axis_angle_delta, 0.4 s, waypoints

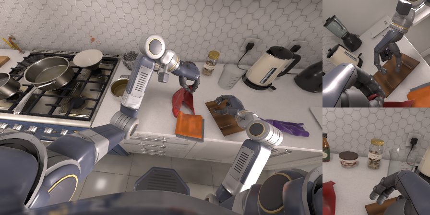R 449 -228 558, 37 41 -83, 92 -32 25, 32, tips 15 23 124, 24 70 126, 6 70 125, -10 41 66, -21 39 59. L 456 -77 654, 2 -17 -99, -11 98 -17, 0, tips 18 -48 121, 24 -56 126, 6 -49 123, -10 -43 56, -22 -42 51. Base. Head 6 57. Camera 102 6 1050, 54 5 -84, 10 -100 0

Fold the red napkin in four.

right position: -2.0 3.2 -1.7; rotation: 0.33 0.02 -0.94 15.2; thumb: 0.0 0.0 0.0; index: 0.0 0.0 0.0; middle: 0.0 0.0 0.0; ring: 0.0 0.0 0.0; little: 0.0 0.0 0.0
left position: 0.0 0.0 0.0; thumb: -0.1 -1.1 -0.5; index: -0.2 1.1 -0.5; middle: 0.0 0.4 -0.2; ring: 0.0 0.0 0.0; little: 0.1 0.1 0.1
base: 0.0 0.0 0.0
